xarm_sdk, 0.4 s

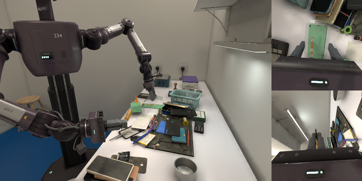R 578 187 920, 31 95 -1, -12 3 -99, 5. L 225 569 831, 18 19 -96, 72 -69 0, 72. Camera 1027 4 1214, -84 44 -32, 48 88 -3
right.set_servo_cartesian([578.1, 186.5, 920.4, -90.4, 7.2, -17.8])
right.set_gripper_position(41)
left.set_servo_cartesian([225.1, 568.7, 831.3, -179.9, -15.2, 46.3])
left.set_gripper_position(554)

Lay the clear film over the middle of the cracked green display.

right.set_servo_cartesian([578.1, 186.5, 920.5, -90.3, 7.2, -17.8])
right.set_gripper_position(0)
left.set_servo_cartesian([223.8, 565.9, 807.5, -180.1, -14.7, 45.8])
left.set_gripper_position(539)
